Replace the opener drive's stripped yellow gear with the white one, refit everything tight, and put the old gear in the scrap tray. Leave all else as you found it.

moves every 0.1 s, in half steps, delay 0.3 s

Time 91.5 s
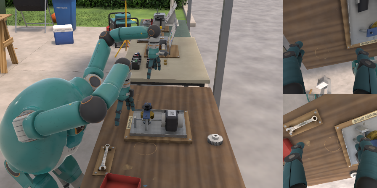C526 R475665534500600500537500593126t500425646i512574647m488574647e454619463 L511654635499600500463500407126t500575645i512426647m488426647e444613664

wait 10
R500494500e512520503 L500494500
R499480502e526542510 L500480500e496478498
R500470500e528546515 L500470500e495464497
R500472500e523538517 L500472500e496466500
R500486500e517538517 L500486500e500482500
R500498500e511530510
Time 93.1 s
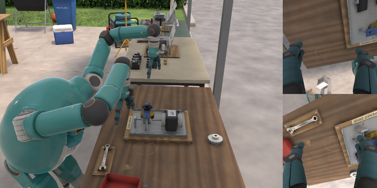C526 R475663534500600500537500593126t500425646i512574647m488574647e457624464 L511652635499600500463500407126t500575645i512426647m488426647e444611664

hold
hold
hold
R500500500
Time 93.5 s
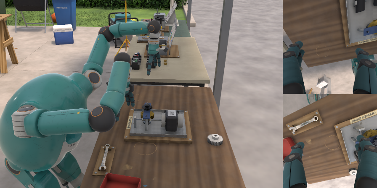C526 R475659534500600500537500593126t500425646i512574647m488574647e460632467 L511649635499600500463500407126t500575645i512426647m488426647e444606663

B502503507
B507509523
L504502502 B512515540
B514519550
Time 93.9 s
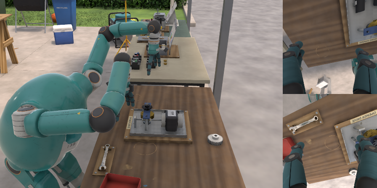C526 R475659534500600500537500593126t500425646i512574647m488574647e460632467 L511649636499600500463500407126t500575645i512426647m488426647e444606663

B514520549
B511515537
B505507519
hold
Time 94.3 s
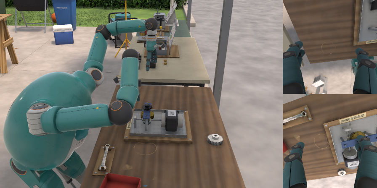C526 R484659550500600500525500597126t500425646i512574647m488574647e475632479 L508649655499600500474500403126t500575645i512426647m488426647e438606673

hold
hold
L501502503
hold
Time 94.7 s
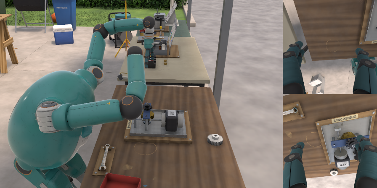C526 R487659557500600500520500598126t500425646i512574647m488574647e484632489 L505649663499600500479499402126t500575645i512426647m488426647e434606679

hold
R501500503500510500500t500502500i500498500m500498500e495482496
R506500507500522500500t500511500i500489500m500489500e492468494
R509500513500542500500t500512500i500488500m500488500e484444492
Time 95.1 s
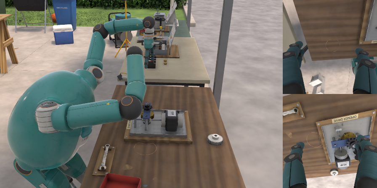C526 R487659557500600500521500598126t500425646i512574647m488574647e484632488 L505649663499600500479500402126t500575645i512426647m488426647e434606679

R512500517500562500500t500510499i500489499m500489499e479434497
R517498521500578500500t500507499i500490499m500490499e483446512
R518500524500586500500t500506500i500489500m500489500
R519500526500588500500t500506500i500488500m500488500
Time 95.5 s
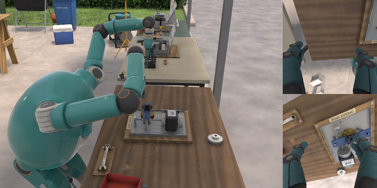C526 R488659559500600500543500590109t500436646i512562647m488562647e482625488 L505649663499600500479500402126t500575645i512426647m488426647e434606679

R519500526501588498500t500506500i500487498m500487498
R518500524501588498500t500508500i500488494m500488494
R518500524500588500500t500508500i500487488m500487488e492480523
R519500525500588500500t500509499i500488486m500488486
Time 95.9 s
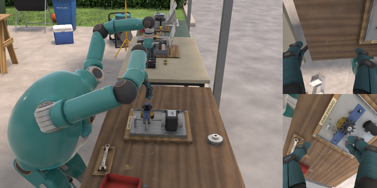C526 R492659564500600499589500546089t500444646i512549647m488549647e479616491 L505649663499600500479500402126t500575645i512426647m488426647e434606679

R519500526500588500500t500509496i500489490m500489490
R517500526501588498500t500509492i500490495m500490495
R518502524501586498500t500510489i500491499m500491499
R517510521500576500500t500512488i500489500m500489500
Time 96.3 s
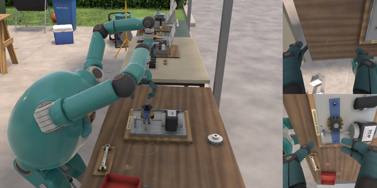C526 R496659569500600499598500482061t500453645i512532633m488532633e478613497 L505649663499600500479500402126t500575645i512426647m488426647e434606679

R512520517500562500500t500510492i500495500m500495500
R508526511500540500500t500508496i500495500m500495500
R502524505500518500500t500506499i500497500m500497500
R499514502500506500500t500505500
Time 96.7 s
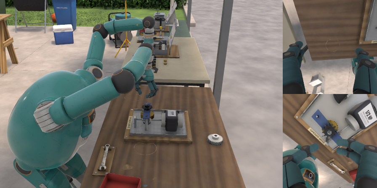C526 R500661574500600500571500429036t500468632i512521631m488521631e477611503 L505649663499600500479500402126t500575645i512426647m488426647e434606679

R500504500t500508500
hold
Rt500505500
Rt500501499i500498499m500498499
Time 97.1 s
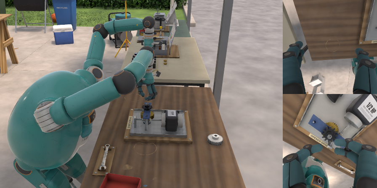C526 R500665575500600500560500420025t500475630i512517631m488517631e478613505 L505649663499600500479500402126t500575645i512426647m488426647e434606679

R502504501500492500500t500502500i500499500m500499500
R503510504501480498500t500501499i500498499m500498499
R504518506501466498500i500501500m500501500
R505524509500458500500t500501500i500501500m500501500
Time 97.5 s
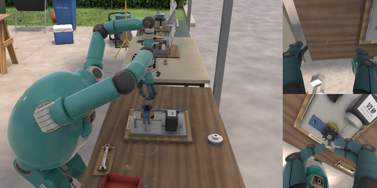C526 R500665575500600500561500421018t500481630i512516631m488516631e478613505 L505649663499600500479500402126t500575645i512426647m488426647e434606679

R506530507500466500500
R504530506500478500500
R501526503500488500500
R500522500t500504500i500496500m500496500
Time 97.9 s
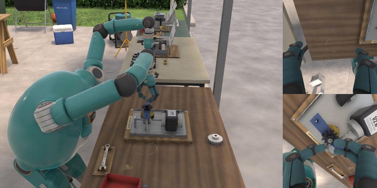C526 R501669577500600500579500438017t500482629i512516630m488516630e479616505 L505649663499600500479500402126t500575645i512426647m488426647e434606679

R501514498t500505500i500495500m500495500
Rt500505500i500495500m500495500
R500500500t500504500i500495500m500495500
Rt500503500i500495500m500495500
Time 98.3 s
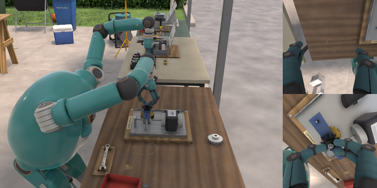C526 R502674577500600500583500445014t500484630i512515631m488515631e480620506 L505649663499600500479500402126t500575645i512426647m488426647e434606679

Rt500498500i500495500m500495500
Ri500495500m500495500
Rt500500499i500500499m500499499
Rt500504498i500499499m500498498
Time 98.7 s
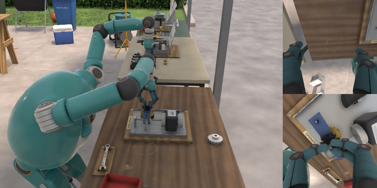C526 R502675577500600500583500445004t500488630i512509631m488510631e480620506 L505649663499600500479500402126t500575645i512426647m488426647e434606679

Rt500506497i500498498m500497497
Rt500504498i500498499m500497498
Rt500503499
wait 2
R500500500500450500500
R500500500502400501500e504512495
R501500498502382501500
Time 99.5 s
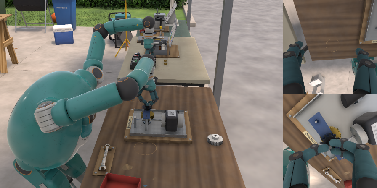C526 R502674577500600500583500444002t500489629i512507630m488509631e480620505 L505649663499600500479500402126t500575645i512426647m488426647e434606679

R501500498500380500500t500504498m500496498
R501500498500380500500i500497499
R503500499500382500500t500505497i500497498m500495497e504514502
R503500499500380500500
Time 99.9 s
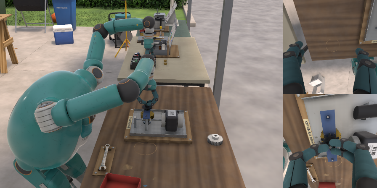C526 R502674577500600501600500499002t500489629i512507630m488509631e481622505 L505649663499600500479500402126t500575645i512426647m488426647e434606679

R503500499501380498500
R504500500502380501500e504514502
R504500500500382500500
R504500500500382500500
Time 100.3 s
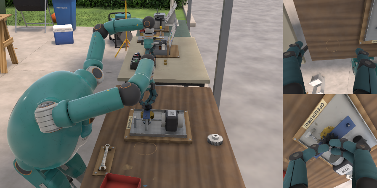C526 R502674577500600500563500578002t500489629i512507630m488509631e483626505 L505649663499600500479500402126t500575645i512426647m488426647e434606679

R504500500500382500500e502508505
R505500503500380500500
R505500503500380500500
R505500503502380501500e501506503
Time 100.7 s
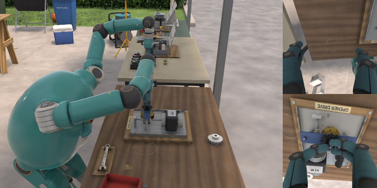C526 R502674576500600500479500598002t500489629i512507630m488509631e483630505 L505649663499600500479500402126t500575645i512426647m488426647e434606679

R505500504500380500500
R503500504501380498500
R502500505502382501500
R502500505500382500500e497488501 Le501500498
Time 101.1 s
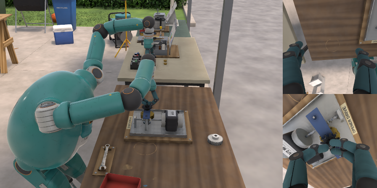C526 R502674576499600499410500544002t500489629i512507630m488509631e484631506 L505648663499600500479500402126t500575645i512426647m488426647e434606679

R500500504501382498500t500503498m500496498e496480498
R500500504501380498500t500501500i500499500m500498500
R499500502500388500500t500499500i500501500m500501500
R499500502500430500500t500497500i500502500m500502500
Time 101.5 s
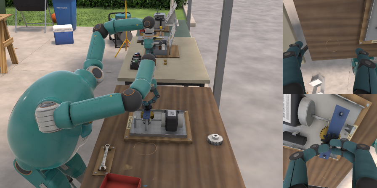C526 R502674577500600499409500458002t500490629i512508630m488509631e484632507 L505649663499600500479500402126t500575645i512426647m488426647e434606679

R501502503500476500500t500496500i500504500m500504500
Rt500495500i500505500m500505500
R500500500i500507500m500507500
Ri500505500
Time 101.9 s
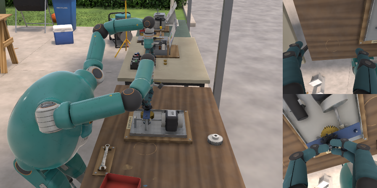C526 R502674577501600500461500408004t500489629i512509631m488510631e484633507 L505649663499600500479500402126t500575645i512426647m488426647e434606679

Rt500498501m500502500
Ri500501500
R499500497
hold
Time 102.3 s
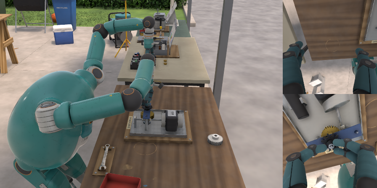C526 R502674577501600500463500407015t500484629i512515631m488516631e484633507 L505649663499600500479500402126t500575645i512426647m488426647e434606679

hold
hold
R502500501500548500500e497486501
R502500501500598500500
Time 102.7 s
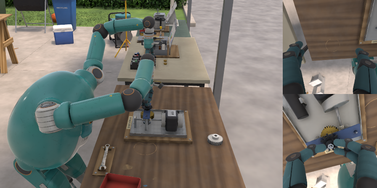C526 R502674577501600500463500407017t500483630i512516631m488517631e484633507 L505649663499600500479500402126t500575645i512426647m488426647e434606679

R501500498500618500500
R501500498499618502500
R501500498500618500500e497488496
R501500498500618500500
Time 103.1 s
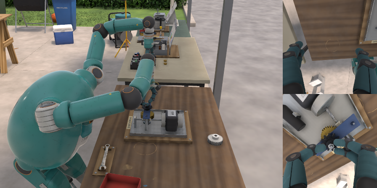C526 R502674577501600500425500434017t500483630i512516631m488517631e483631506 L505649663499600500479500402126t500575645i512426647m488426647e434606679

R499500497500620500500e497486496
R498500499500620500500
R498500499500620500500e496482498
R499500497500620500500
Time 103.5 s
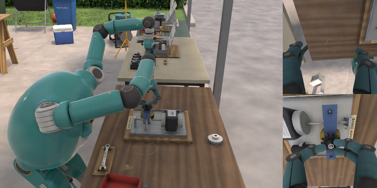C526 R503674577500600500401500516017t500483630i512516631m488517631e483629506 L505649663499600500479500402126t500575645i512426647m488426647e434606679

R499500497500618500500
R498502499499618502500e496484500
R499500502500618500500
R497500501500620500500
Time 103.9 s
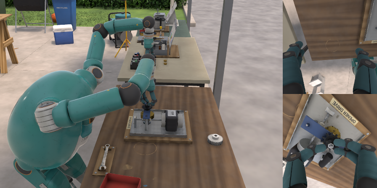C526 R502674576500600500452500587017t500483630i512516631m488517631e482626505 L505649663499600500479500402126t500575645i512426647m488426647e434606679

R498500499500620500500e494482495
R498500499500620500500
R499500502500620500500
R499500502500618500500e492478503
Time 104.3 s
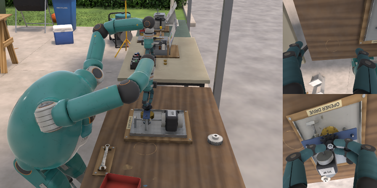C526 R502674576500600500537500593017t500483630i512516631m488517631e482623505 L505649663499600500479500402126t500575645i512426647m488426647e434606679

R499500502500618500500
R499500502500618500500e489474504
R499500502500618500500
R501498503500618500500t500505500i500496500m500495500
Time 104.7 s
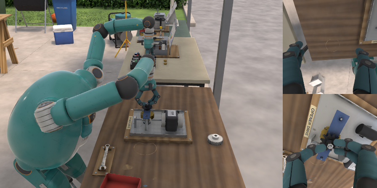C526 R502674577500600500596500529017t500483630i512516631m488517631e480618505 L505649663499600500479500402126t500575645i512426647m488426647e434606679

R502500501500620500500i500495500e487474509
R502502501500612500500t500505500i500495500m500494500
R500500500500568500500t500504500i500495500m500494500
R500500500500524500500t500498500i500495500m500494500
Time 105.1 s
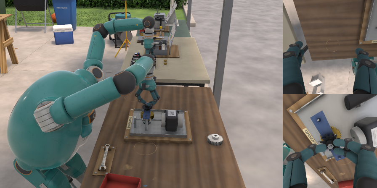C526 R502674577500600500583500444013t500485630i512515631m488515631e478613506 L505649663499600500479500402126t500575645i512426647m488426647e434606679

Ri500495500m500494500
Ri500495500m500495499
R500500500500492500500t500503499i500499499m500498498
R499500502500450500500t500506498i500499498m500497497
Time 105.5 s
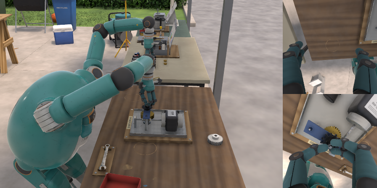C526 R502674577501600500552500415004t500487630i512509631m488508632e476610507 L505649663499600500479500402126t500575645i512426647m488426647e434606679

R497500501500406500500t500508497i500497498m500496497e509516495
R498500499500386500500t500504498i500497498m500497498
R498500499500384500500i500496497m500496498
R501500498500382500500t500504498i500495497e510522493
